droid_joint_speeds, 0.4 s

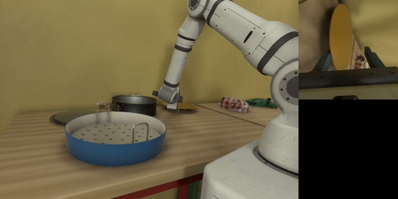R joints 11 49 108 -123 58 70, 660 -281 65, 47 -82 -31, 15 -27 95, 76. Torso joints 518. Camera -12 479 249, 76 -63 -18, -63 -77 6

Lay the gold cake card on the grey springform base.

[0.00, -0.07, 0.01, 0.03, -0.03, -0.05, 0.84, 0.000]
